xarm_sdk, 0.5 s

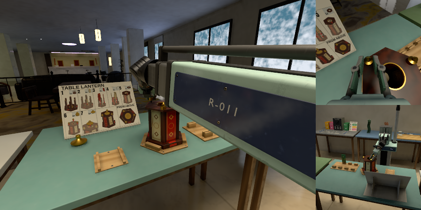R 747 -62 220, 70 -41 -58, -50 -86 0, 24. Camera 102 209 365, 87 -42 -26, -43 -90 -2
arm.set_servo_cartesian([747.5, -61.6, 219.7, 179.7, -54.4, -29.9])
arm.set_gripper_position(214)

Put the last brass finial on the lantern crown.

arm.set_servo_cartesian([747.6, -60.9, 209.0, 179.7, -54.4, -29.9])
arm.set_gripper_position(134)
